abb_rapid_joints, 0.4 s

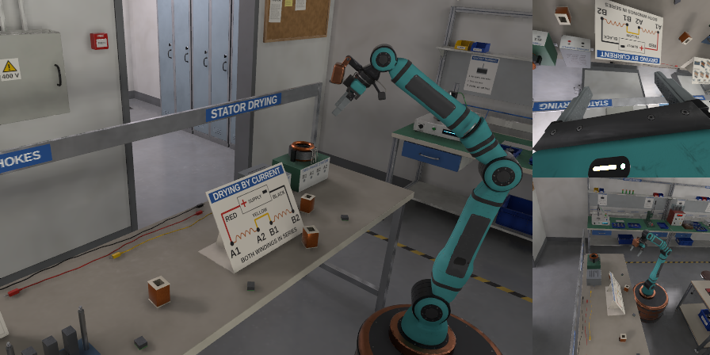R joints -38 -15 73 1 87 -1, 414 286 552, 44 37 -82, -64 77 1, 110. Base. Camera -643 1427 949, 72 -57 -40, -60 -80 6
MoveAbsJ [-38.4,-15.3,73.0,1.2,87.3,-0.9], vmax, fine, tool0;
g_MoveTo 110.0;
Set_base [0.0,0.0,0.0];

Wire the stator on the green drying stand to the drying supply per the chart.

MoveAbsJ [-32.4,-11.4,77.5,17.4,81.5,-17.2], vmax, fine, tool0;
